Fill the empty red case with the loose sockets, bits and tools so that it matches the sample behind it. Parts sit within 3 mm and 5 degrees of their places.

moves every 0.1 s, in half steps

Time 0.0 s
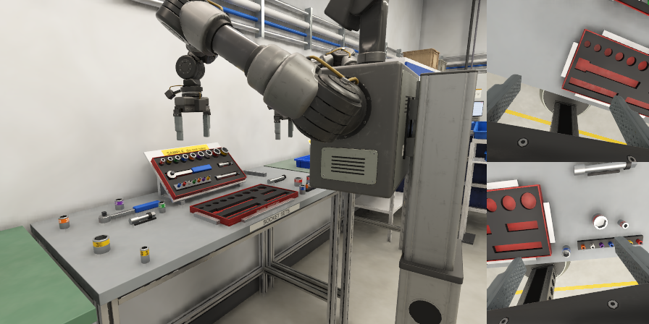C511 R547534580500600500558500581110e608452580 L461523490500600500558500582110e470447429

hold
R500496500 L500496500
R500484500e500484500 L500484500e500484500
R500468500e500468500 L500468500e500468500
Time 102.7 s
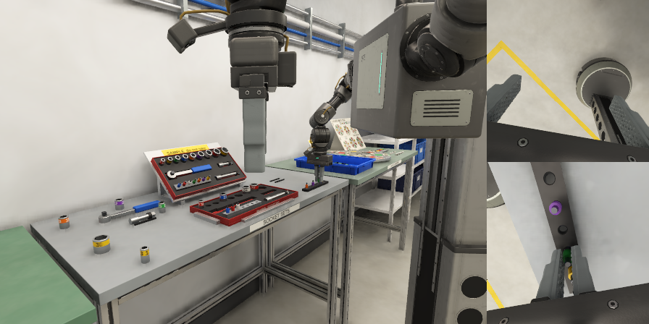C511 R590587591500600500426500568011e631473607 L505515341500600500509500600110e555437307

R492436491
R482418481
R461432460
R438460438
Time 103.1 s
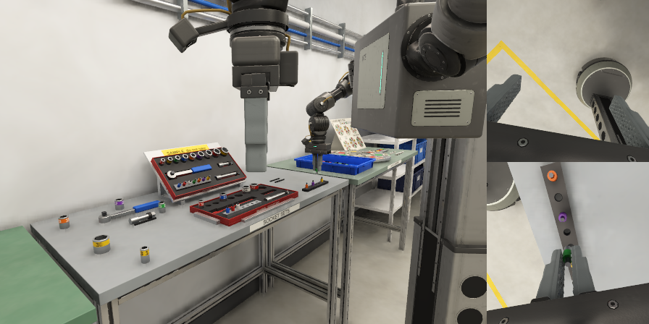C511 R585573585499600500426499568011e635471606 L506515341500600500509500600110e554437307

R421484423
R417496421
R417500418499500499500
R420500418
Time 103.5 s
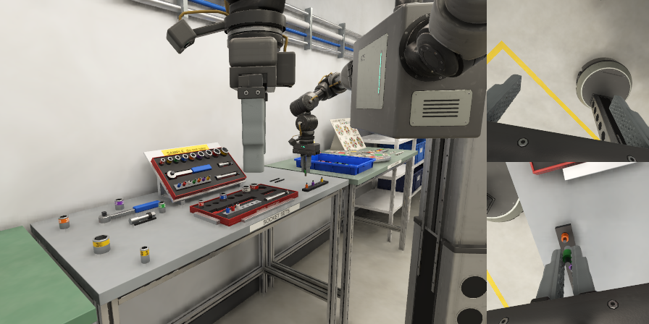C511 R568572569500600500426500568011e608475610 L505515341500600500509500600110e554437307

R422500417e345520484
R422500417e348514473
R419498417e350508461
R420500418e361506451
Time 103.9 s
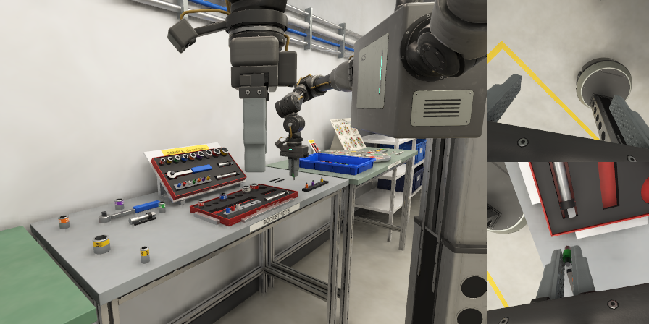C511 R552572552500600500426500568011e577479605 L506515341500600500509500600110e554437307

R420500418
R420500418e377496434
R422498420e386488425
R422498420e400490426
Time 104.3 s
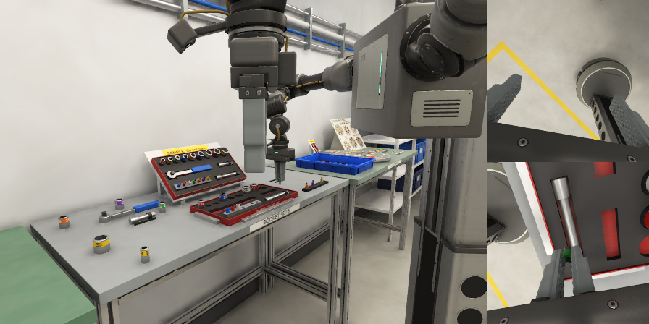C511 R535572535500600500426500568011e550478591 L506515341500600500509500600110e554437307

R420498418e411496424
R422500420e421496423
R422500420
R423500421
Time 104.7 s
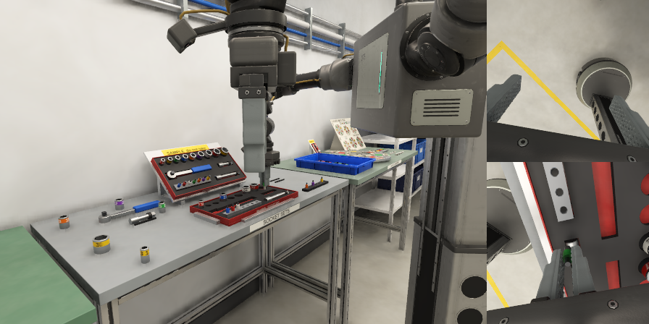C511 R519572519501600500426500568011e533477574 L505515341500600500509500600110e554437307

R422500420
R422500420
R430512429
R440526441
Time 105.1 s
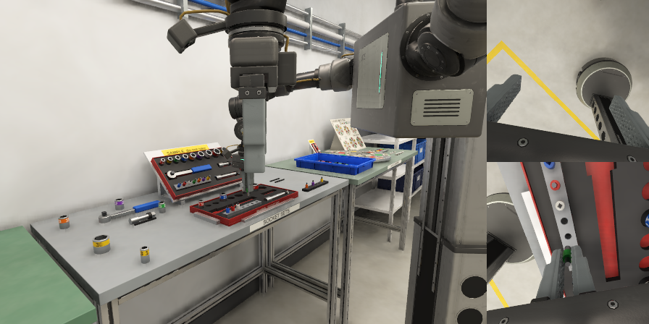C511 R503573503501600500426501568011e522479557 L505515341500600500509500600110e554437307

R463536463
R484536485e493518477
R497526500
R501512501
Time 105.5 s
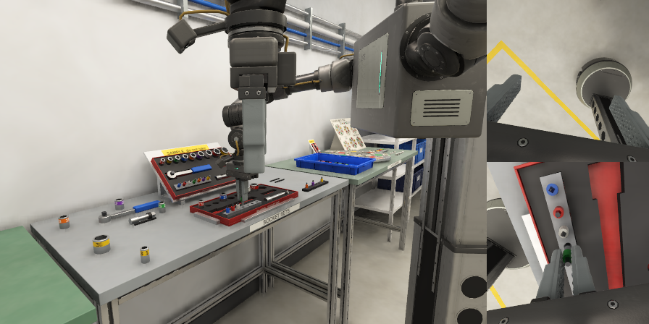C511 R500579500500600500426500568011e519483550 L505515341500600500509500600110e554437307

R501506501
hold
hold
R500500500
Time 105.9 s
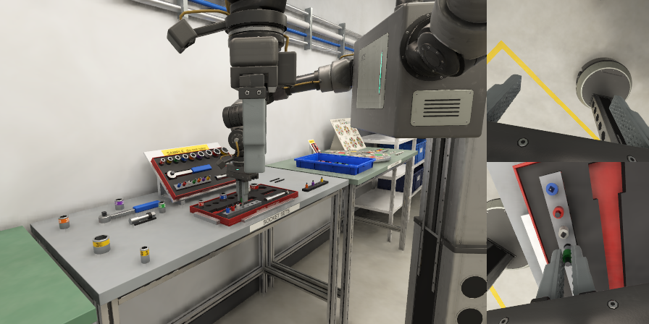C511 R500580500500600500426500568011e520484550 L505515341500600500509500600110e554437307

hold
hold
R501502501
R501506501
R501512501
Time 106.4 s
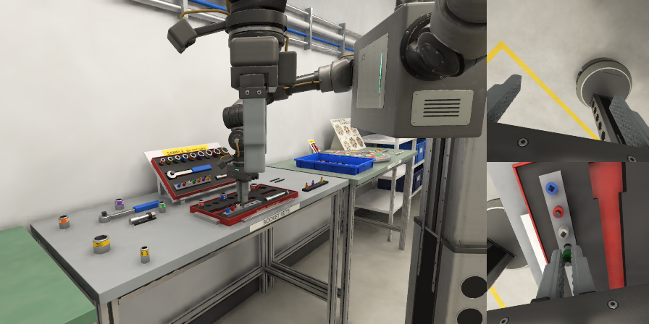C511 R500581500500600500426500568011e520484550 L506515341500600500509500600110e554437307

R500518500
R500518500
R500516500500500500510
R500508500
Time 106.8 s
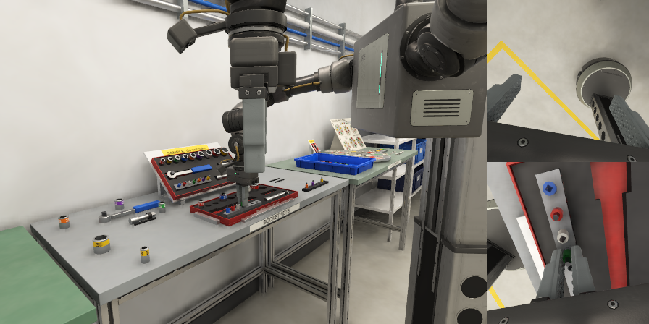C511 R500584500500600500426500568014e520486549 L505515341500600500509500600110e554437307

hold
hold
R500498500
R500484500
R504466504
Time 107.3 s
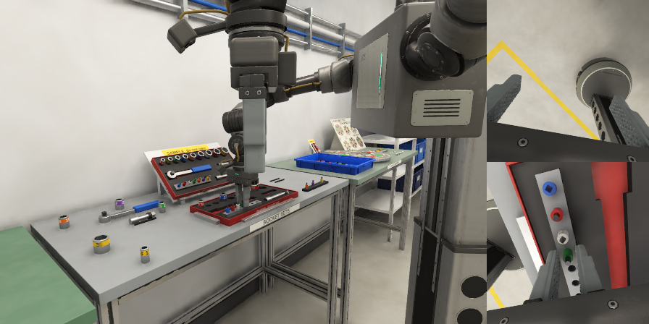C511 R500583500500600500427500568021e520486549 L505515341500600500509500600110e554437307

R519448518
R539442537500500500505
R560458559
R574484576e543484583
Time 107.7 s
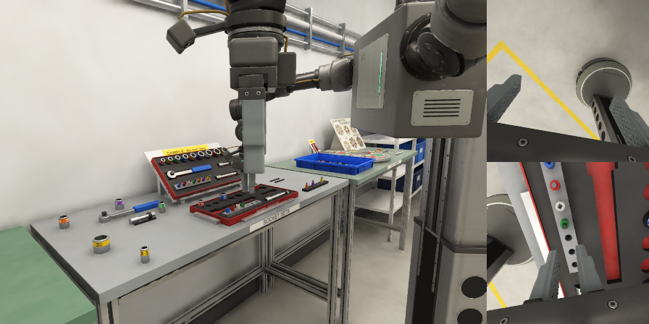C511 R507573506500600500426500568023e523480559 L505516341500600500509500600110e554437307

R581500583e551492586
R583500582
R581500580
R581500580
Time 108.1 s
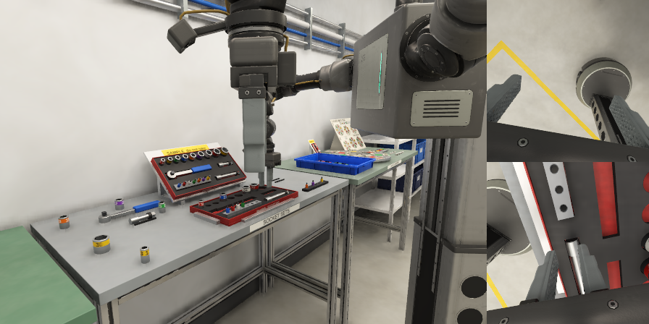C511 R523573523500600500427500568026e535479577 L505515341500600500509500600110e555437307

R584502580
R584500580
R581500580
R580500582e607494570
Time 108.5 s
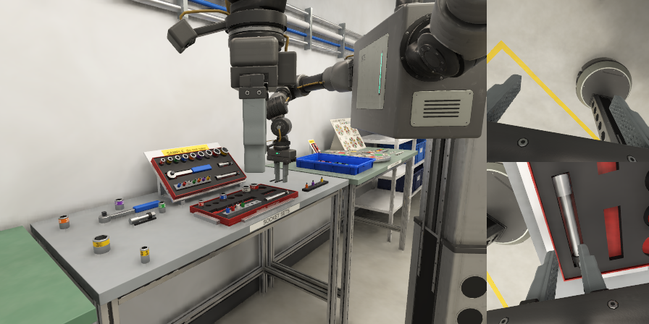C511 R540573540500600500426500568026e554479593 L506515341500600500509500600110e555437307

R581500580e616490565
R580500579
R581500580
R581502580
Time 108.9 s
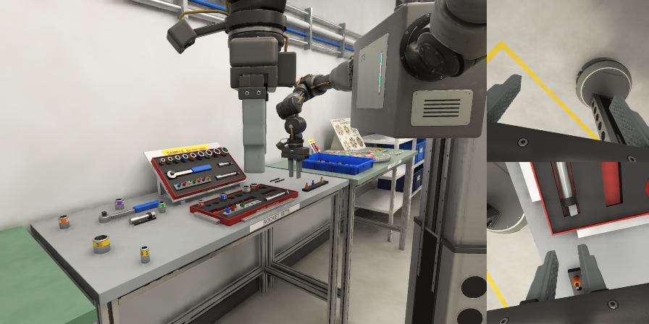C511 R557573557500600500426500568026e581478606 L505515341500600500509500600110e554437307

R579510577
R569520567
R543528544
R519532521
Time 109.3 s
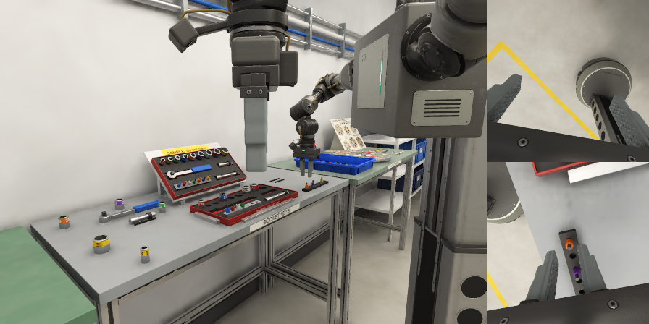C511 R571577570500600500426500568026e605476610 L506515341500600500509500600110e554437307

R503522506
hold
R500502500
hold
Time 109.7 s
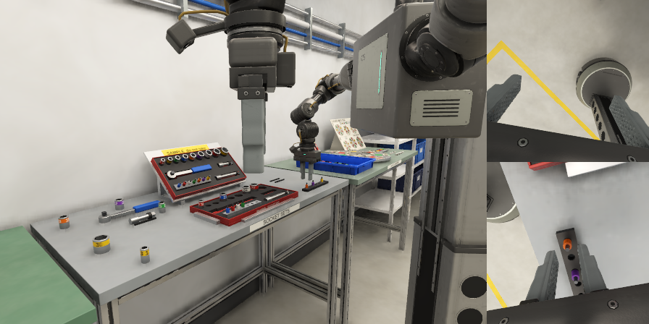C511 R571580571500600500426500568026e605477610 L505515341500600500509500600110e554437307

hold
hold
R500508500
R500518500
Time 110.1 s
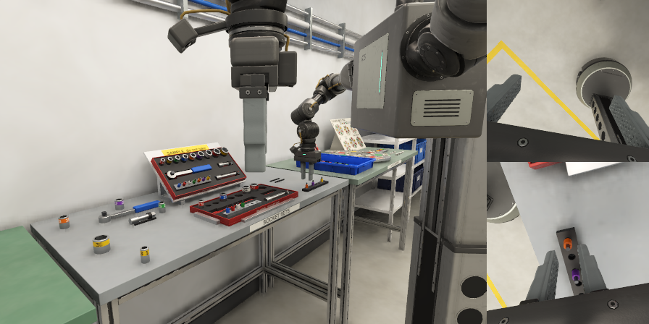C511 R572580571500600500427500568026e605477610 L506515341500600500509500600110e554437307

R500530500
R500536500
R500534500
R500524500
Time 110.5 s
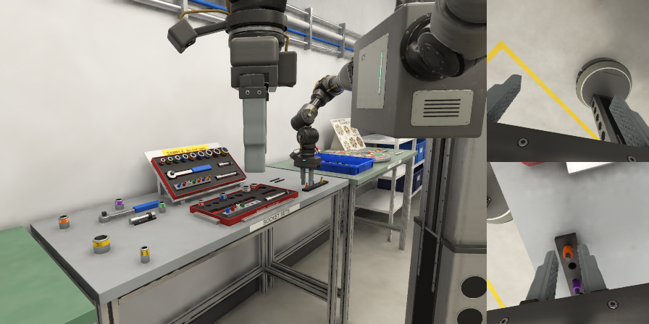C511 R572587571500600500427500568026e601479609 L506515341500600500509500600110e554437307

R500512500
hold
hold
R500500500500500500474
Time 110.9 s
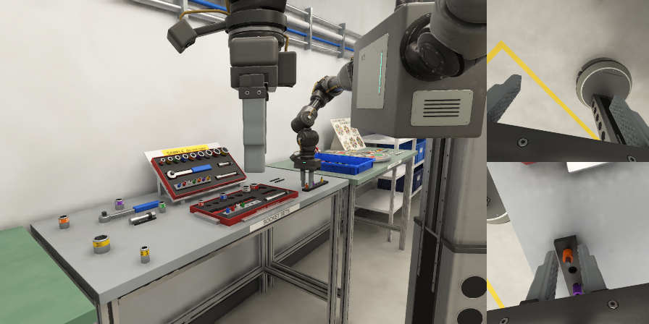C511 R572589571500600500427500568026e601480609 L506515341500600500509500600110e554437307

hold
hold
hold
hold
hold
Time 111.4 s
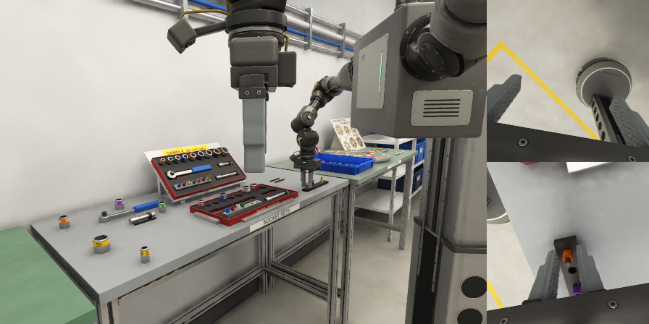C511 R572589571500600500427500568015e601480609 L506515341500600500509500600110e554437307

hold
hold
hold
hold
R500482500
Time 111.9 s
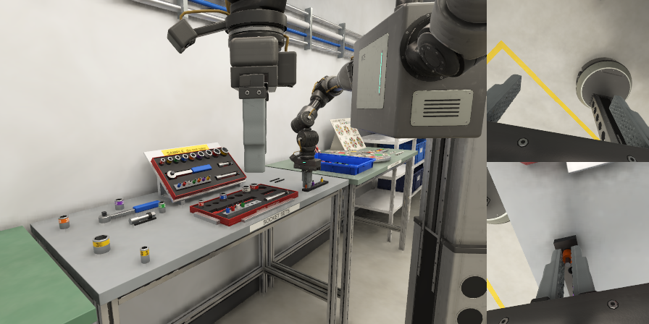C511 R572589571501600500426500568011e601480609 L506515341500600500509500600110e554437307

R499462499
R493434490
R481418479
R458434460
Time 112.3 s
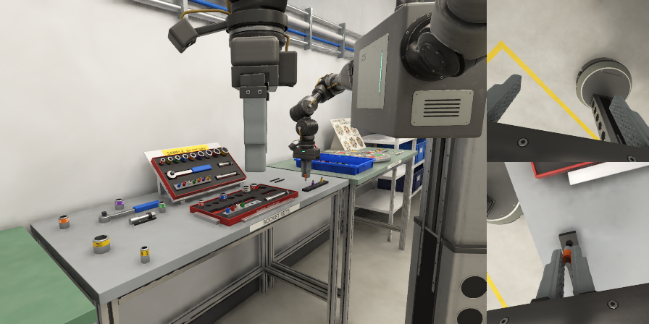C511 R569575568500600500427500568011e604477610 L506515341500600500509500600110e554437307

R435462438e383496488
R419486423
R415496418
R417500418
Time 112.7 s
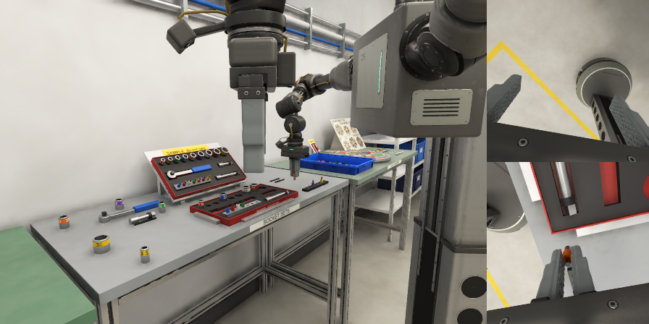C511 R553572553501600500427500568011e577477605 L505516341500600500509500600110e554437307

R420498418
R423498419
R420498418e389500428
R419500420e399494425
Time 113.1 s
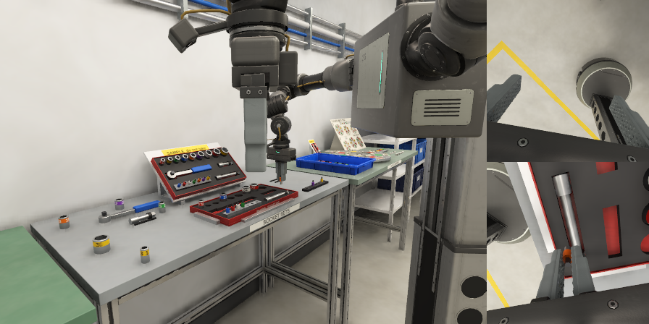C511 R536572536500600500427500568011e551478591 L506515341500600500509500600110e554437307

R416500420
R419500420
R420500418
R422498420
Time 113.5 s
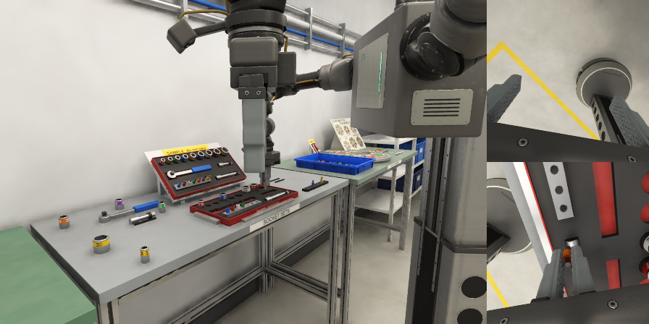C511 R519572519501600500427501568011e533478574 L505515341500600500509500600110e554437307

R421500423
R427512429e450508418
R438526438e460512426
R461536460
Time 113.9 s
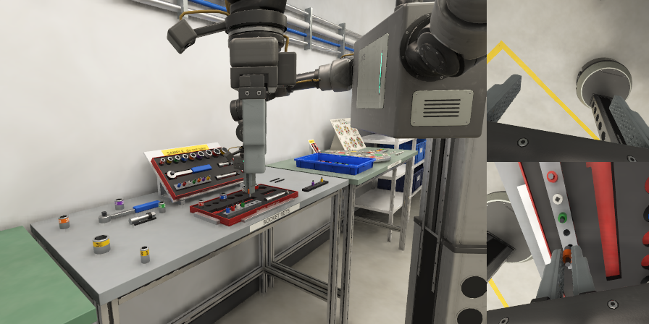C511 R505575505501600500427501568011e523479558 L505515341500600500509500600110e554437307

R482536484
R497526500
R501512504
R501504501
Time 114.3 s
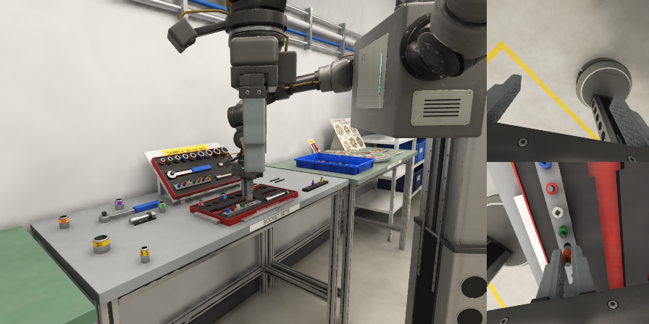C511 R504580504500600500427500568011e522483555 L506515341500600500509500600110e554437307

R500502500
hold
hold
R500500500
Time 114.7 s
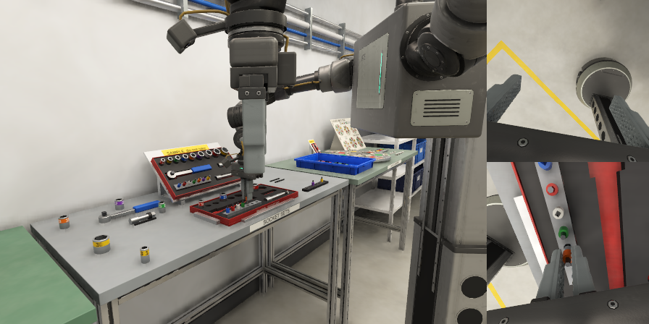C511 R504580504500600500427500568011e522483555 L505515341500600500509500600110e554437307

hold
hold
R501502501
R501506501
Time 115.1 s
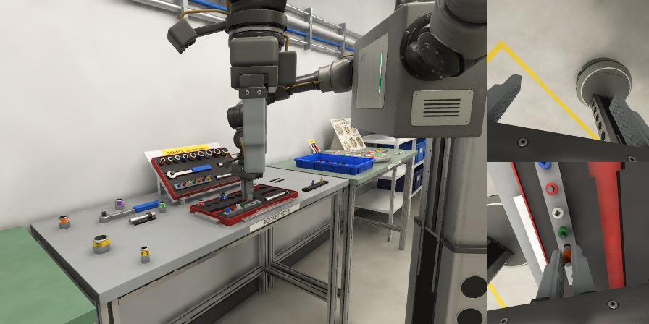C511 R504580504500600500426500568011e522484555 L506515341500600500509500600110e554437307

R501512501
R501518501
R501518501
R500516500500502500510
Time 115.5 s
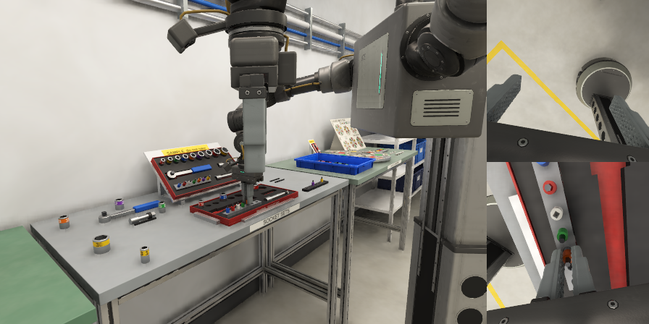C511 R504584505500600500427500568011e522486555 L506515341500600500509500600110e554437307

R500510500
hold
hold
R501496499
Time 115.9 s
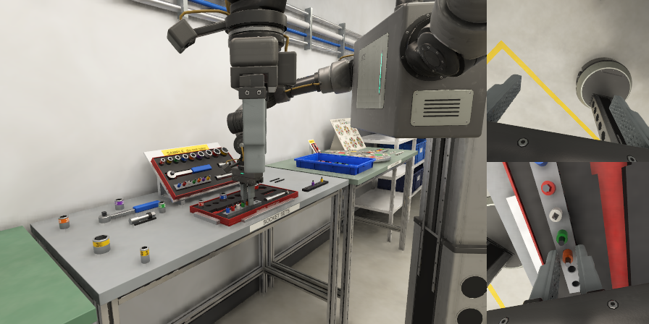C511 R504585504500600500427500568021e522487554 L506515341500600500509500600110e554437307

R500484500
R503468503
R515448516
R534440534501500501505
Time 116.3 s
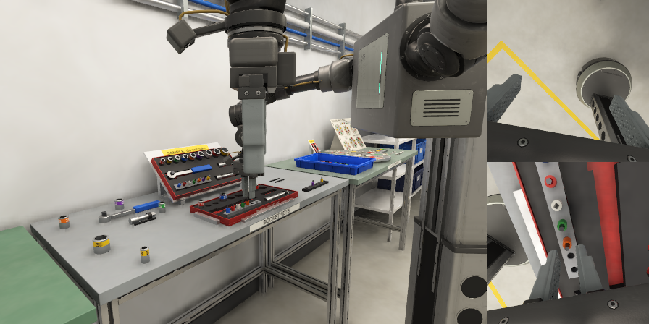C511 R506577506500600500427500568021e523483557 L505516341500600500509500600110e554437307

R556456555
R572484570e546484580
R578498580e554494580
R578502580e561496582
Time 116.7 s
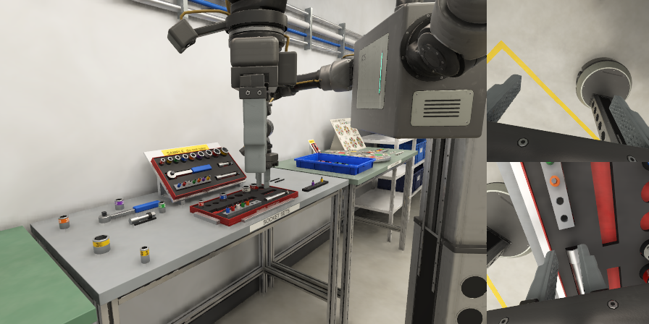C511 R521573521499600500427499568026e531479572 L506515341500600500509500600110e555437307

R577500579
R579500577
R579500577
R580500579
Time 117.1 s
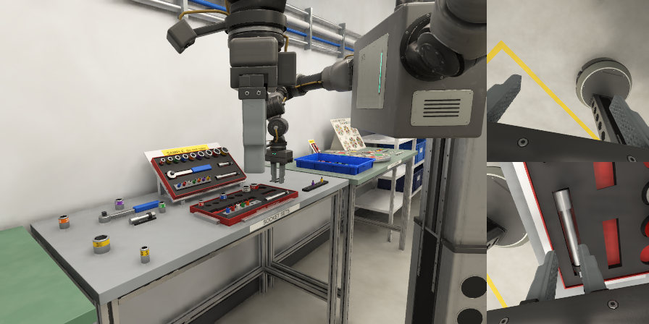C511 R537573537499600500427499568026e547479588 L505515341500600500509500600110e554437307

R580500579
R580500579
R578500580
R579500577500498500500
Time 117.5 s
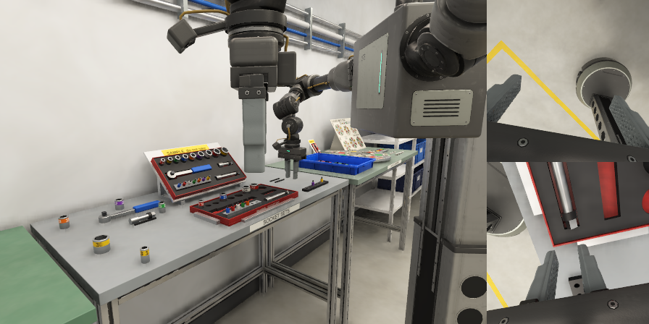C511 R553573553500600500427500568026e571478603 L505515341500600500509500600110e554437307

R579500577
R580500579
R580500579
R579502577
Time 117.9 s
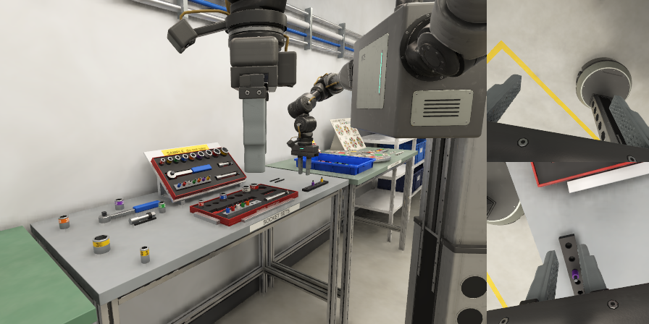C511 R570573570500600500426500568026e602476610 L506515341500600500509500600110e554437307

R572510573
R562520565e607490489
R542530543e560498491
R518532519e514502498
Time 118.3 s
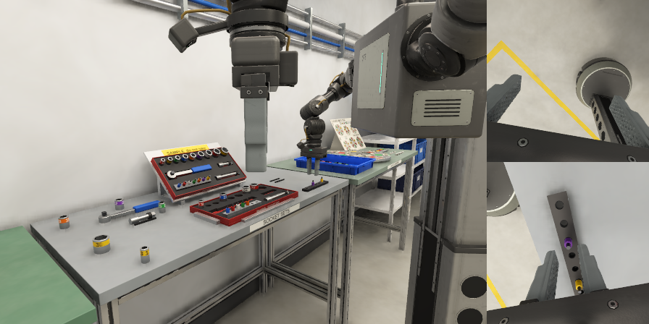C511 R581578581499600500426500568026e624474608 L506515341500600500509500600110e554437307

R505522506e493502498
Re497502500
hold
hold
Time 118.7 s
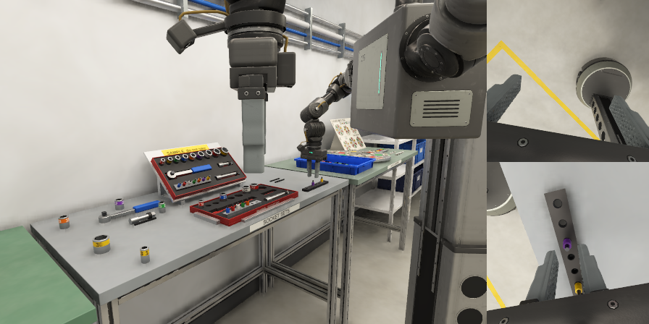C511 R581580581500600500426500568026e623474609 L505515341500600500509500600110e555437307

hold
R500500500
R499502499
R499508499
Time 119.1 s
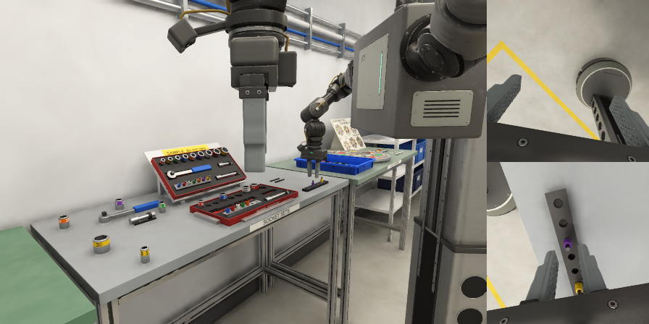C511 R581580581500600500426500568026e623474609 L506515341500600500509500600110e555437307

R500518500
R500530500
R500538500
R500534500
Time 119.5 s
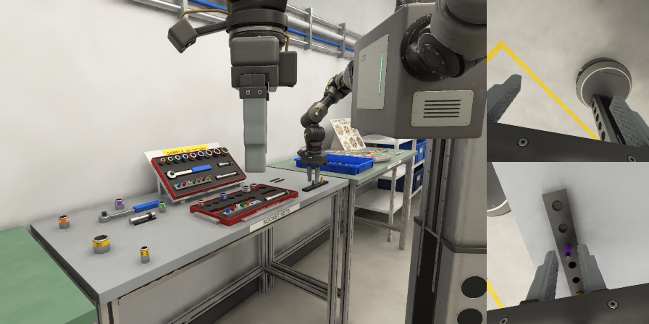C511 R581586581500600500426500568026e619475609 L506515341500600500509500600110e555437307

R500524500
R500512500
hold
hold
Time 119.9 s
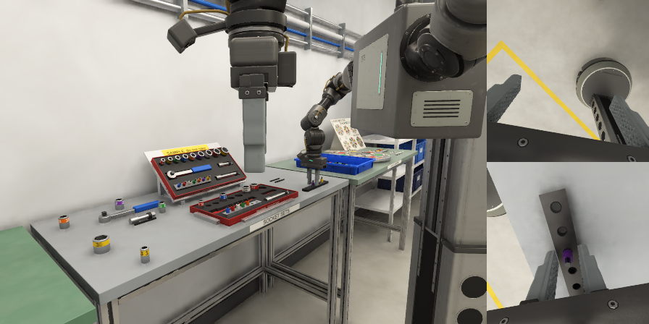C511 R581589581500600500426500568026e616476609 L506515341500600500509500600110e555437307

R500500500500500500474
R500500500
hold
hold
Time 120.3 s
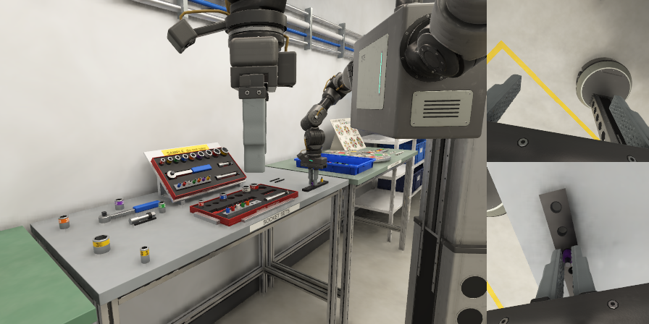C511 R581589581500600500426500568011e616476609 L505515341500600500509500600110e555437307

hold
hold
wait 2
R500484500
R499464499
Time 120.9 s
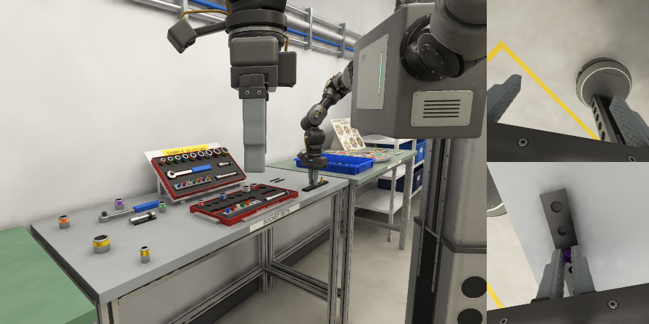C511 R581588581500600500426500568011e617476609 L505515341500600500509500600110e555437307

R495438494499500499500
R485420484
R462432461
R439460439
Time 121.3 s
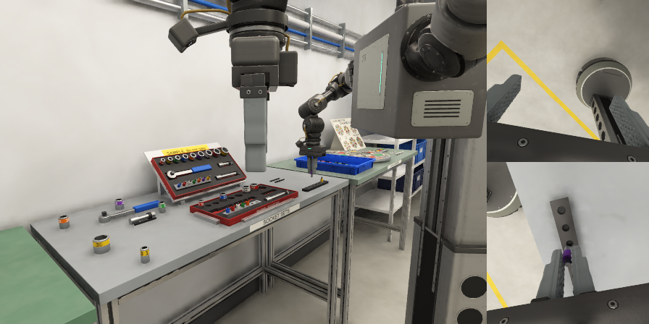C511 R578574577500600500426500568011e620474609 L506515341500600500509500600110e554437307

R423484427
R419496423
R420500421
R424498420
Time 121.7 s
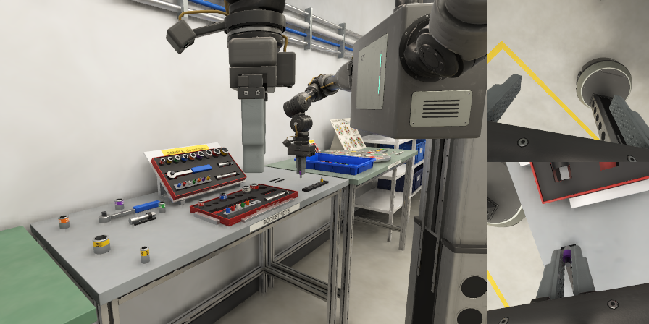C511 R561572562501600500426500568011e591478608 L505515341500600500509500600110e555437307

R423498419
R423500421
R419500420e367498437
R417500421e374486431
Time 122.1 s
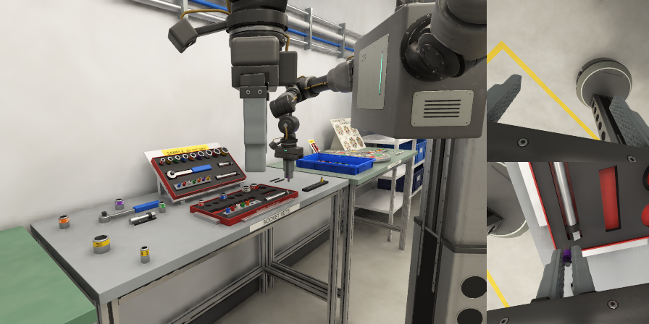C511 R545572545500600500426500568011e562480598 L506515341500600500509500600110e555437307

R421498423e389488426
R423498421e404494428
R423498421
R423500421e419490420
